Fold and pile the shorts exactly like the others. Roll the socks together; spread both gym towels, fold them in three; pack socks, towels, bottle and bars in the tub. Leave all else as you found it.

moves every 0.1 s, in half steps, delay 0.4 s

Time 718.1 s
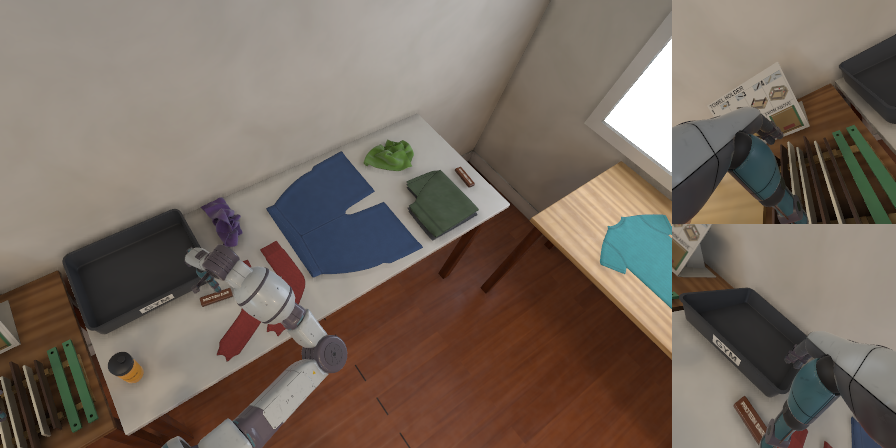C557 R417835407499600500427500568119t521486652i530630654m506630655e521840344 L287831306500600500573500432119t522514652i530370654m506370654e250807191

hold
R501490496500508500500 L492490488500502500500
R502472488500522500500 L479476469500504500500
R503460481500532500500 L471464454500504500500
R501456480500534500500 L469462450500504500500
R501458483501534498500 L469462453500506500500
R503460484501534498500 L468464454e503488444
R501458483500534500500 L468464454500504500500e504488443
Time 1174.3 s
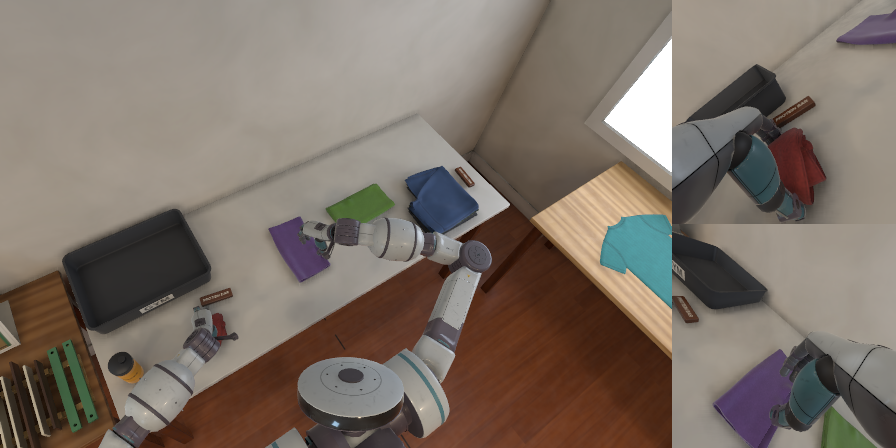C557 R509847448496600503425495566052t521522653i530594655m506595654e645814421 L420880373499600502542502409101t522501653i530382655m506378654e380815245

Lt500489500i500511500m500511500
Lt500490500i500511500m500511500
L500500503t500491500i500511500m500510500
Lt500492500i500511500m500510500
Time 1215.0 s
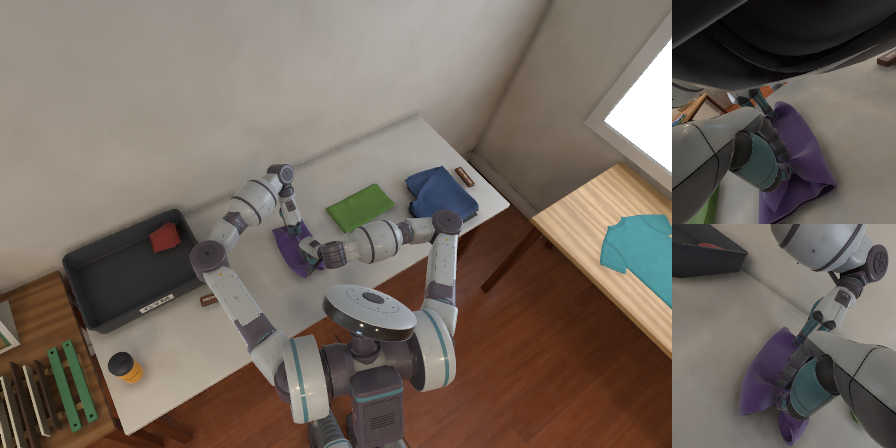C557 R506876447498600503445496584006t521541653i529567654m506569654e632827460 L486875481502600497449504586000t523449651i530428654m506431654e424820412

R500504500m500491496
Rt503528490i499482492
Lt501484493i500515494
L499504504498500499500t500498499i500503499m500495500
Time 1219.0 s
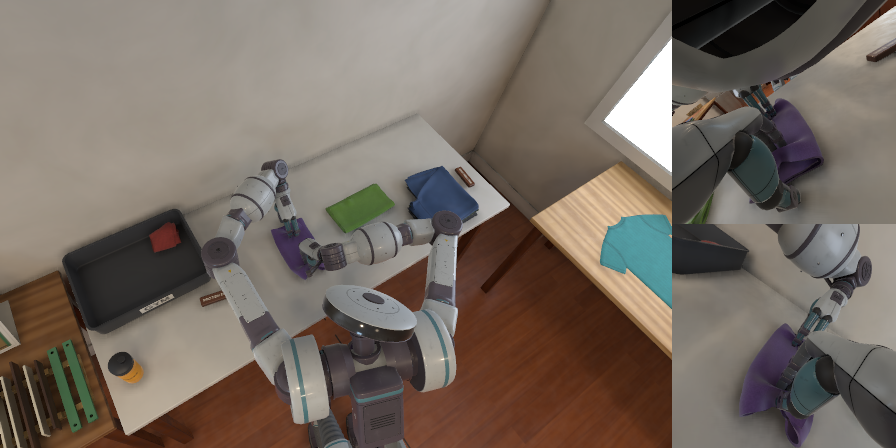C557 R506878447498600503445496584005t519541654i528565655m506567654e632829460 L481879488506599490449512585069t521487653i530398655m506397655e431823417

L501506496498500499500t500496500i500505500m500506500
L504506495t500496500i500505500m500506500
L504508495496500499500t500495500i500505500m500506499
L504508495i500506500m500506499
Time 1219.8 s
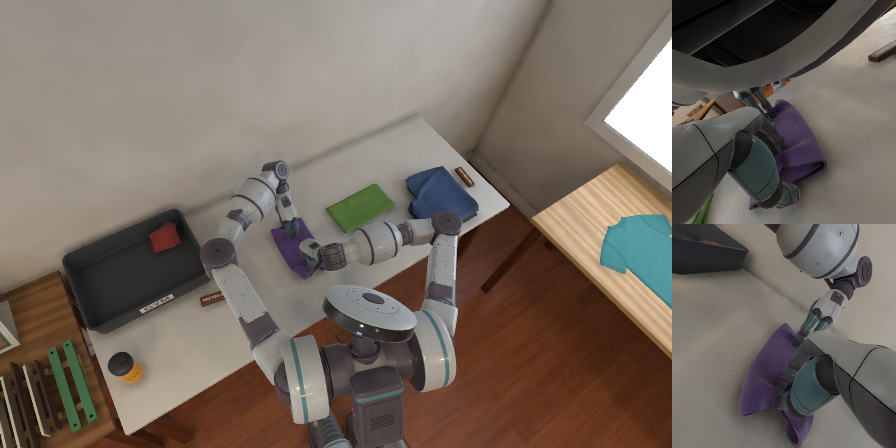C557 R506878447498600503445496584005t519541654i528565655m506567654e632829460 L482879487507599489449513585056t521482654i530408655m506405655e431824417

L504508495t500494499i500507499m500506499
L504506495t500494500i500507500m500506500
L504506495m500506500
L504506495t500495500i500506499m500506499
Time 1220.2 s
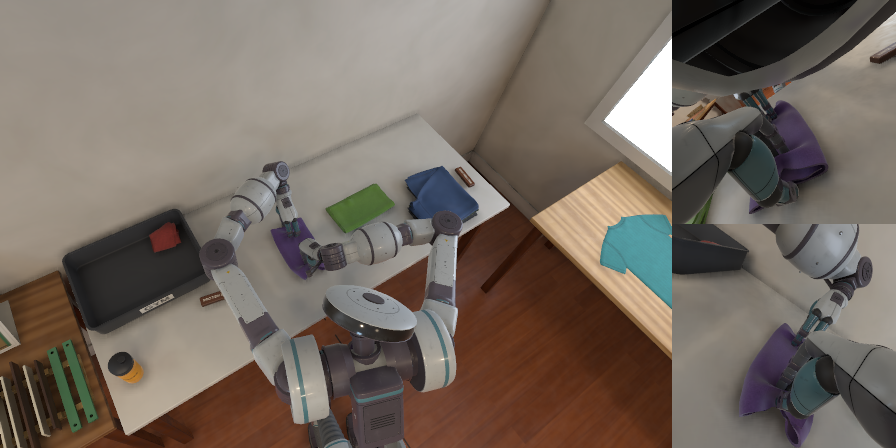C557 R506878447498600503445496584005t519541654i528565655m506567654e632829460 L483879486506599489449513585047t521479654i530414655m506410655e430824416

L504506495t500494500i500508499m500507499
L503506497t500493500
L501504496t500494500i500506500m500506500
L502504494t500493500i500507500m500506500
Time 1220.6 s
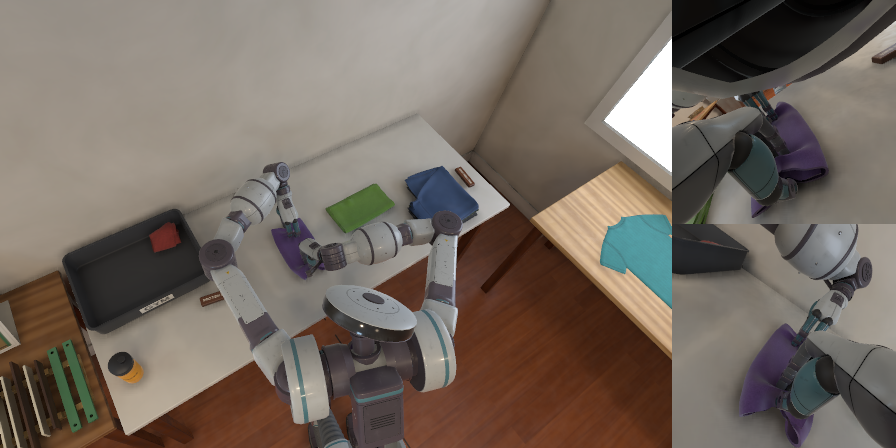C557 R506878447498600503445496584005t519541654i528565655m506567654e632829460 L484879484507599488450514585036t521474653i530420655m506416655e430825416

L504504495t500493500i500501500m500506500
L504504495t500493499i500500499m500506499
L501504496t500492499m500507499
L501504496502498501500t500493499
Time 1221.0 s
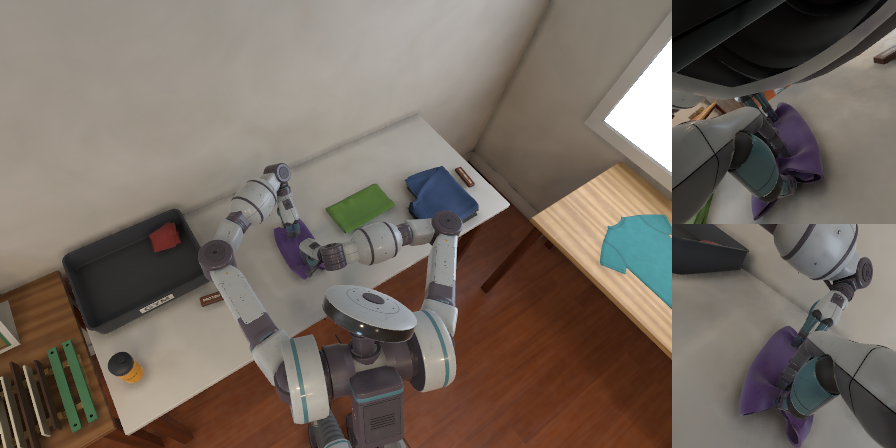C557 R506878447498600503445496584005t519541654i528565655m506567654e632829460 L485879483508599487450515585026t521469654i530425655m506421655e429825416

L503504497m500501499
Lt500498500m500502499
Lt501489497i500507498m500505498
Lt502479494i500513496m501509497
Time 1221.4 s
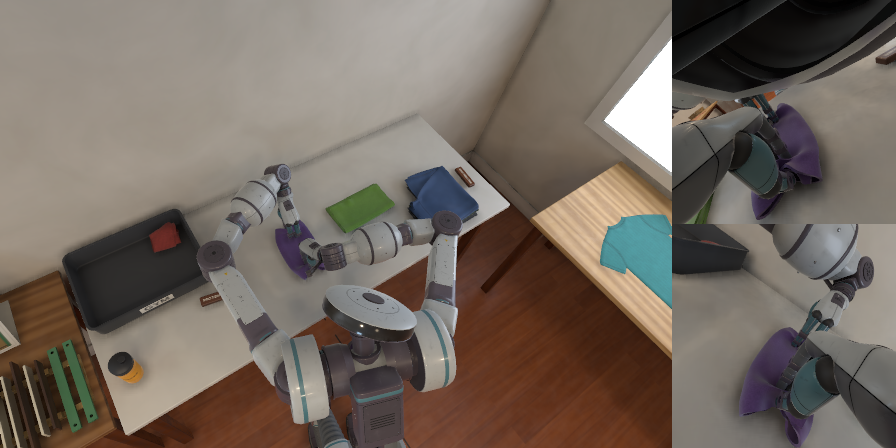C557 R506878447498600503445496584005t519541654i528565655m506567654e632829460 L485879482508599487450515585016t522463654i529427655m506426655e428825415

Lt502474491i500516494m501511496
Li500515494
Lt502477491m500510496
Li499515494
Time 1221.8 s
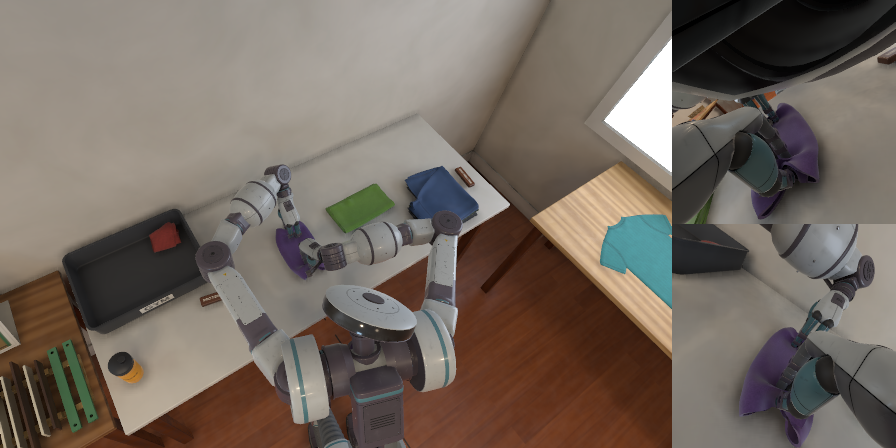C557 R506878447498600503445496584005t519541654i528565655m506567654e632829460 L486879482507599488449514585013t522460653i529427654m506427655e427825414

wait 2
Lm501510496
R502502501 L499500502e500492500
R502498501 L500492500502500501500e499486502
R500490500 L500484500
R500480500 L500476500503500503500t502477492
R500472500 L499468502506500502500
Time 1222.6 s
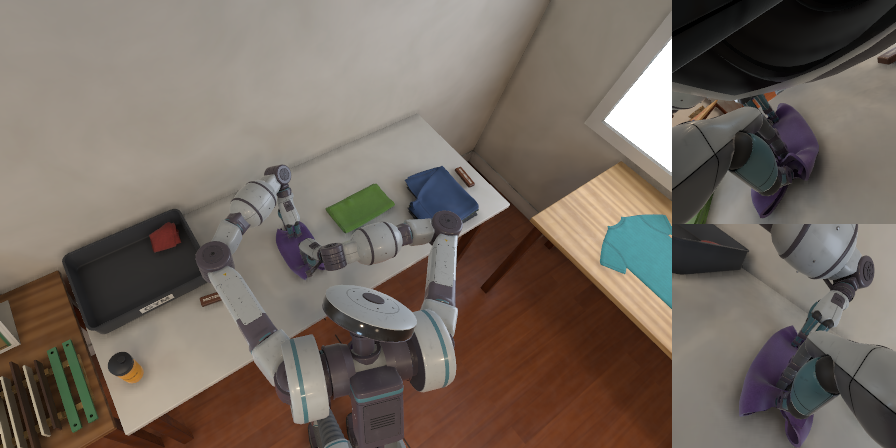C557 R506878447498600503445496584005t519541654i528565655m506567654e632829460 L486879481507599488449514585007t522456652i530430654m506429654e427825414

R500468500 L502464501506500502500m500510496
R500464500e496474502 L501464498503500503500i500516494
R500462500e496472502 L500464500503500503500
R500470500e499478502 L499472502503500503500t502476491
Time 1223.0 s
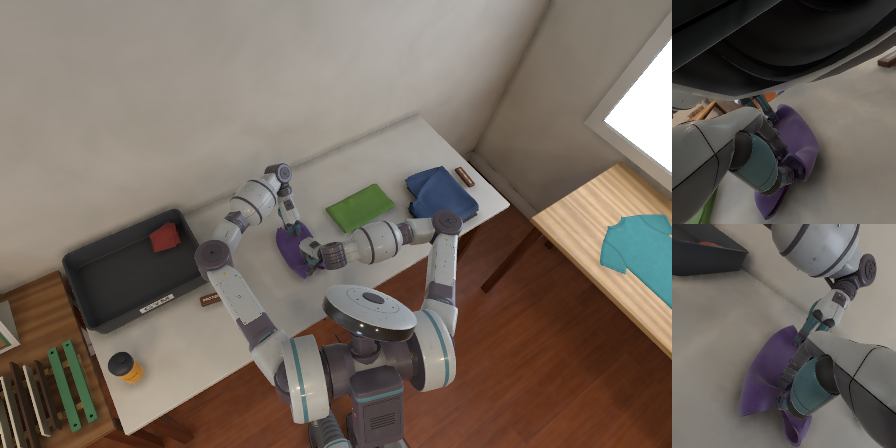C557 R506876447498600503445496584005t519541654i527565655m506568654e632827460 L486876481506599489449513585006t522456652i530430654m506429654e427822414

R500486500498502499500 L500484500
R500496500 Lm501510496
hold
hold
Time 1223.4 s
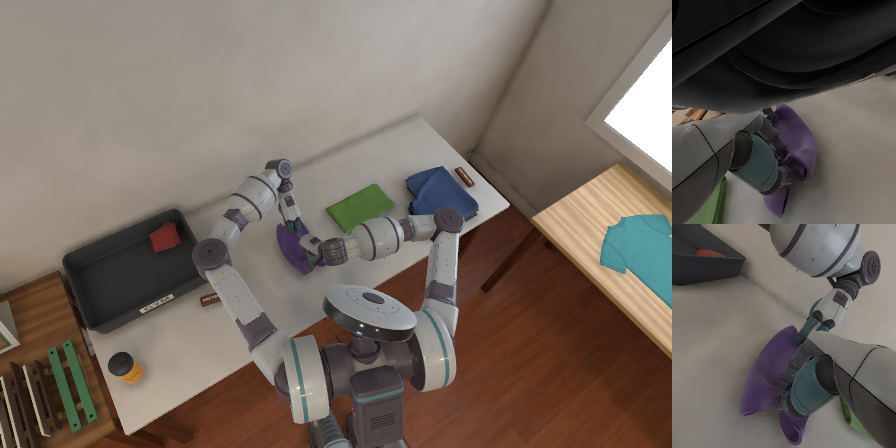C557 R506868447498600503445496584005t519541654i527565655m506568654e632823461 L486869482505600492449509585006t522457653i530430654m505430654e426818413

hold
hold
hold
R505484510500492500500 L495484506500494500500
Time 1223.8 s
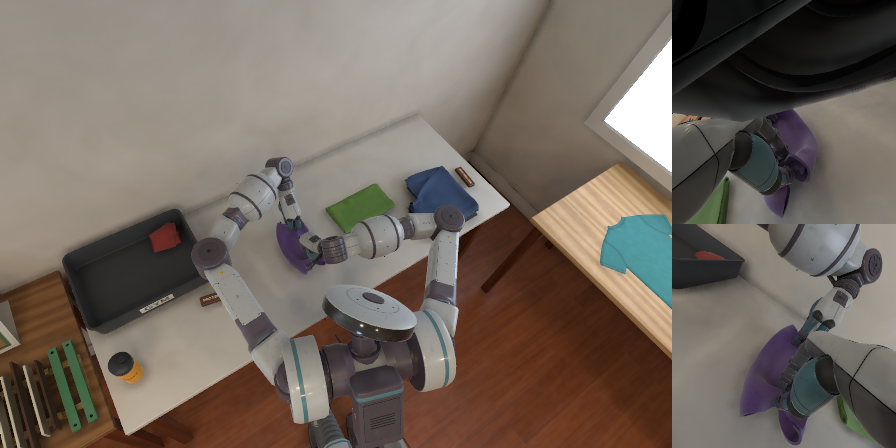C557 R506866447498600503446497584005t519541654i527565655m506568654e631821461 L486867482504600493449508586006t523457653i531430654m506431655e426817413

R510468519500486500500 L492466512500486500500e494480492
R513452527499484502500 L491450513502482501500e494470495
R515448529499482502500 L491446513502480501500e494472495
R515450534500478500500 L490450515500478500500e491478489
R516454540500476500500 L489456517500476500500e491480489
R518462544499474502500i501481492 L489462517502474501500e489482491
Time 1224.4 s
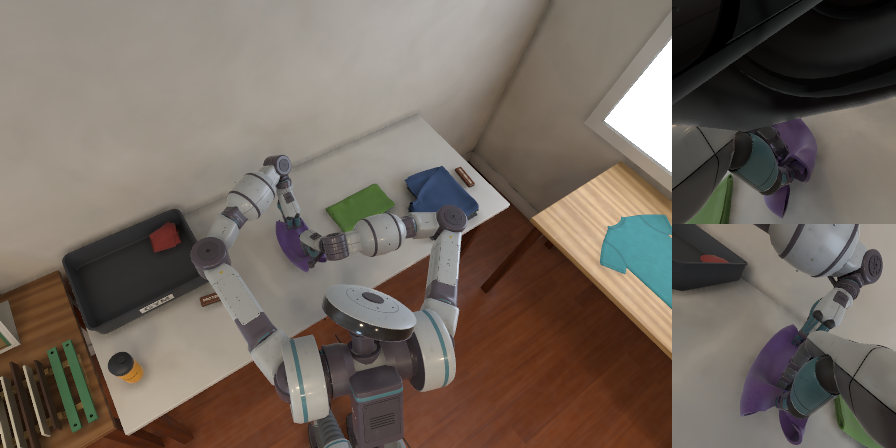C557 R507863449498600503442497581005t519541654i527565655m506568654e634819460 L485863483504600493445508583006t523457653i531430654m506430655e425815413

R518462547499472502500 L490462518502470501500e488484490
R518466550499472502500 L489466517500470500500t503475491e486484485
R518464552500470503500 L487464518501468498500i498515494
R517468554502470501500t505530489 L489468517502468501500
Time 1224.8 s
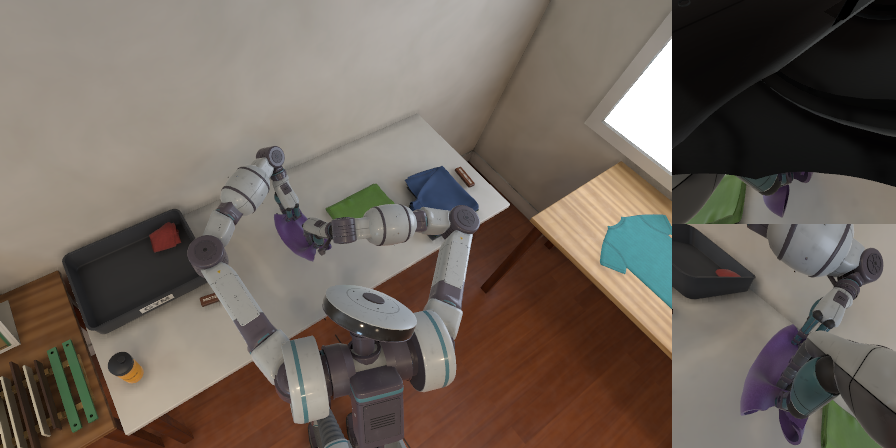C557 R510853456498600503430497571005t520541654i527565655m506568654e643815457 L483853486505600494432508573006t522457653i531431654m506430655e424810412

R517472557500470500500 L491472516502468501500
R515474560499468502500 L493472518502466501500i500515494
R513476561499468502500 L491474516501466498500e480484480
R512478560500468500500 L494476516501466498500
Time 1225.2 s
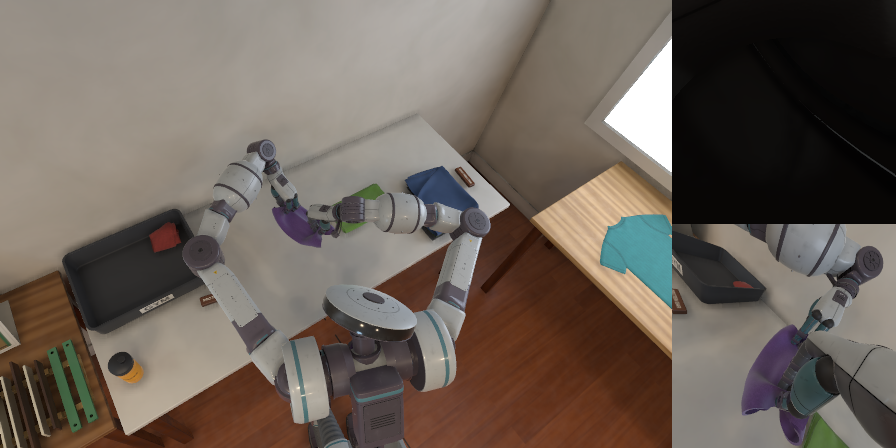C557 R513845467496600502416496554005t520541654i525566655m506567654e651813454 L481845489506600495418507557005t520457653i530431654m506430655e421806409

R510480559500468500500 L495478515502466501500
R509482557500468500500 L497482513502466501500
R509482557500470500500 L500482513503468500500
R506484555500470500500 L500484513503470500500
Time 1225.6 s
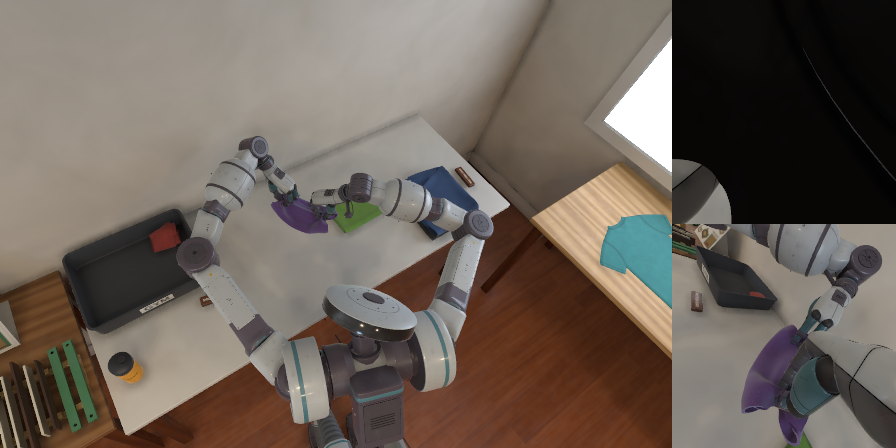C557 R516839479495600501406495533005t521542654i525566655m506567654e653814453 L479839493506600497407507535005t519457653i530432654m506430655e418804406

R504488551501472498500e464498514 L499486510502470501500t506475491e482484482
R502490549501474498500e464494514 L502488510500472500500e487484481
R504490545501476498500 L503490508501474498500e486486483
R502492541500478500500 L502492510503476500500e486490483
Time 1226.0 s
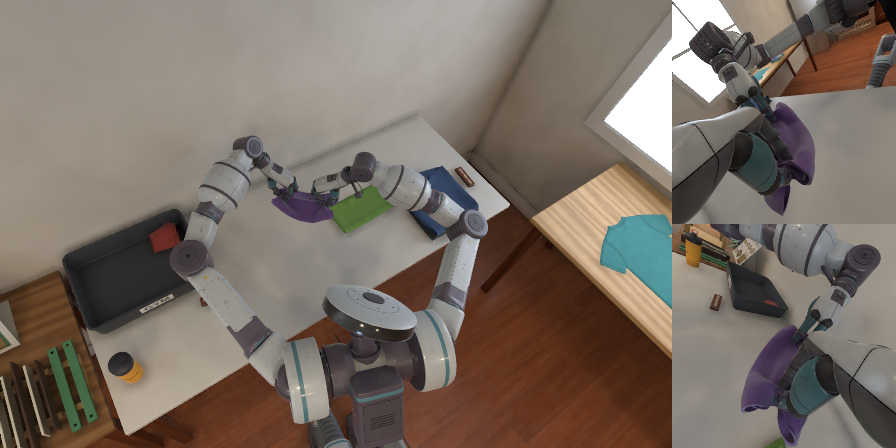C557 R518834491495600500401495510004t522542654i525566655m506567654e648816455 L479834496506600499401506511005t518457653i530432653m506430655e415802402

R502494538501480498500 L502494510502478501500
R500498534501484498500 L505498507502482501500
R499496528501486498500i504479492 L503498505502486501500
R500500516 L502500501500490500500
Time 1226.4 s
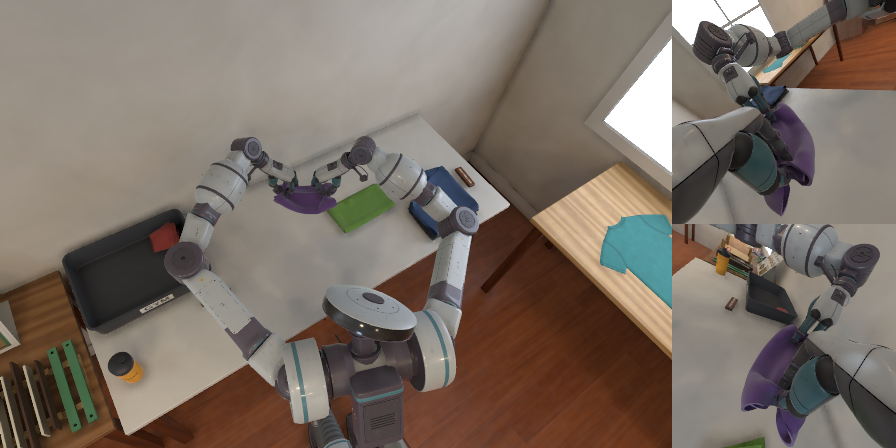C557 R519832502495600499401495490004t523542654i525567655m506566654e640816458 L479832499506600500401506491005t517456652i530433653m506430655e412799399

R500498506501496498500
Rm500491496
R500500500500500500500
hold
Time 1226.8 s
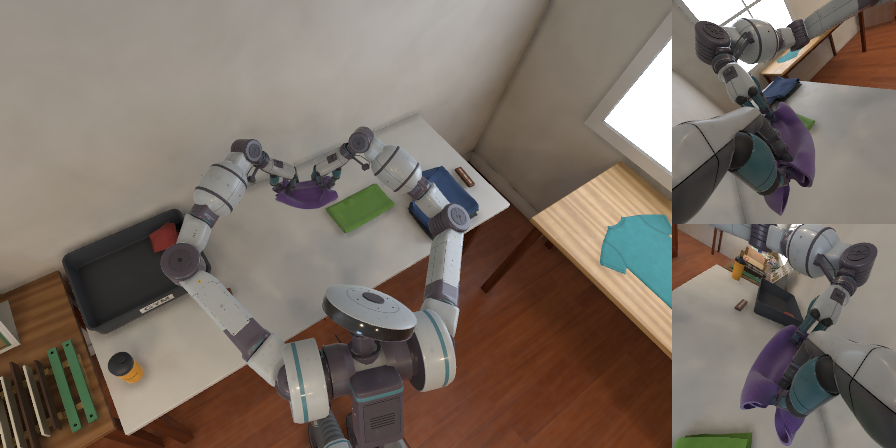C557 R518831509495600499403495477004t524542654i526567655m506566654e632816461 L480831500505600501403505478005t516456652i530433653m506429655e410797397

R500500500
hold
hold
B499502501
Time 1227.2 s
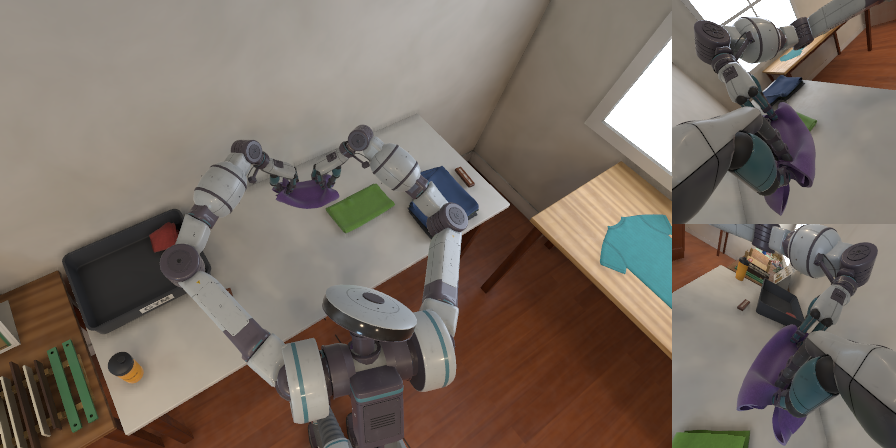C557 R518831510495600499403495476003t526542654i530566656m505566654e631816461 L480831500505600501403505476005t516456652i530433653m506429655e410797396

B499505503
B498509505
B497512507
B496516508
B495519510
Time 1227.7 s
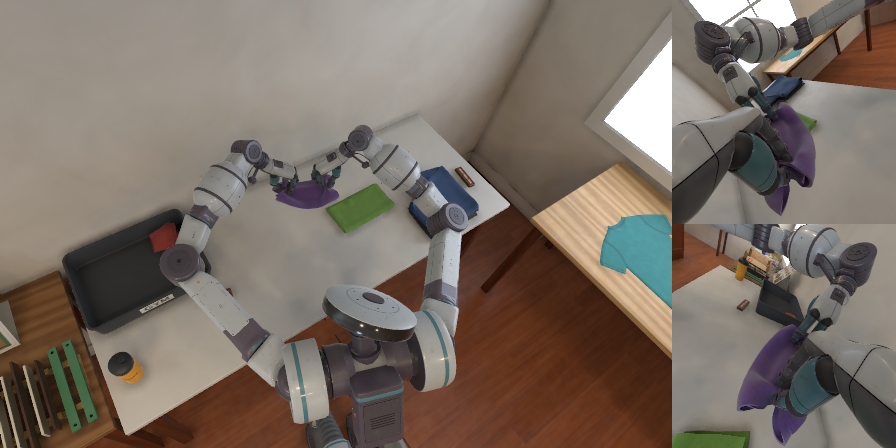C557 R518831510495600499403495476003t526542654i530566656m505565654e631816461 L480831500505600501403505476005t516456652i530433653m506429655e410797396

B495522512
B494525514
L497500500 B493528515
B492531516
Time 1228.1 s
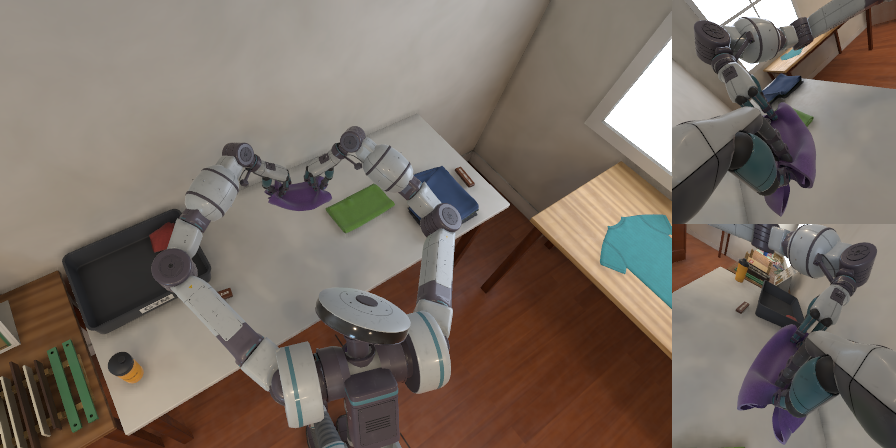C557 R510831507495600499404495474003t526542654i530566656m505565654e624816460 L472831496505600501404505474005t516456652i530433653m506429655e404797391

B492533517
Li499514495m501512495 B492535518
B491536520
B490537521
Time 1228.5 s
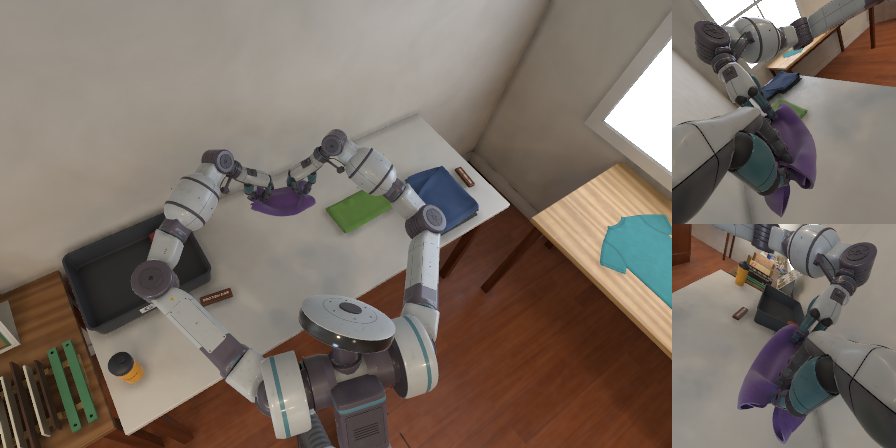C557 R492831500495600498405495470003t526542654i530566656m505565654e608816457 L455831488505600501405505470005t516456652i530433653m506429655e391797380

Lt508474491 B490538521
R501498498 B490539521
B490540521
B490540521
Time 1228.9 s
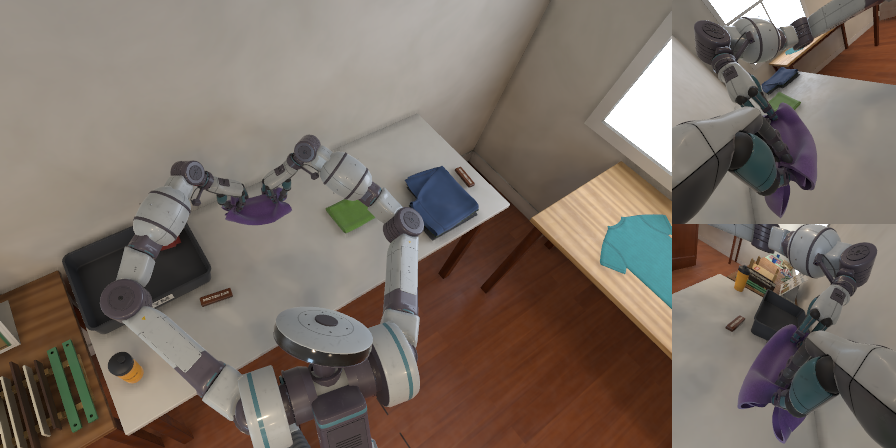C557 R469831489495600498406495465003t526542654i530566656m505565654e587816453 L432831475505600502407505465005t516457652i531434654m507429656e374797363

Li498514494 B491539521
B491538521
B491537520
B491536519
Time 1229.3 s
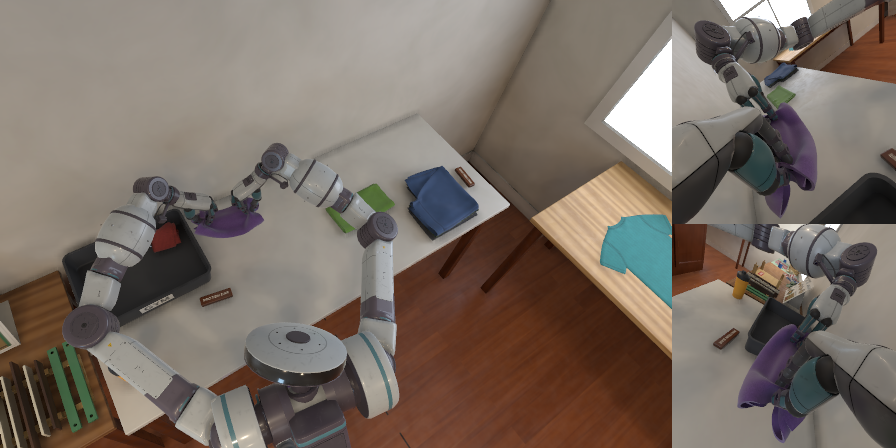C557 R443831474495600498409495459003t526542654i530566656m505565654e562816446 L406831458505600502409506459005t516457652i531434654m507429656e356797343

B491535519
Ri498479491 B491533518
B492530516
B493527515
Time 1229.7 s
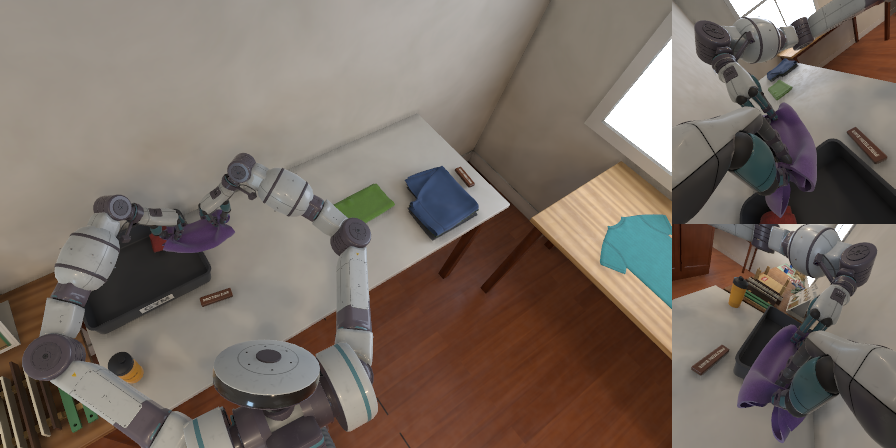C557 R417831459496600498411495454003t526542654i530566656m505565654e539816438 L382831440505600502412506454005t515457652i529434654m507429656e339797323

Rt498530489 B494525513
B495522512
B496519510
B497516509
